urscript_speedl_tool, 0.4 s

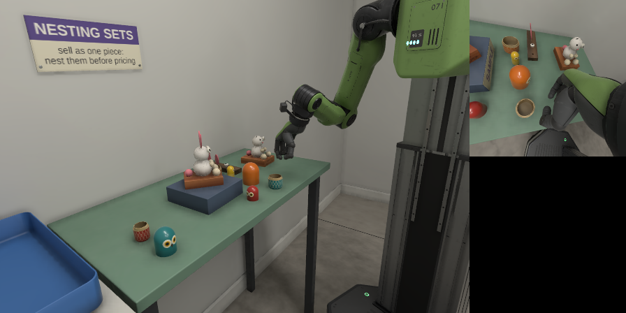R 152 295 881, -10 95 -31, -33 26 91, 10, tips 17 29 106, 17 65 108, 6 43 74, -10 40 66. Base. Camera 376, -1 29 96, 100 5 0

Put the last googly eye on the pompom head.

speedl(in_tool([0.109, 0.153, -0.015, -0.39, -0.20, -0.14]), a=5)
rq_move(227)
set_thumb([0.000, 0.000, 0.000])
set_index([0.000, 0.000, 0.000])
set_middle([0.000, 0.000, 0.000])
set_ring([0.000, 0.000, 0.000])
set_base([0.000, 0.000, 0.000])
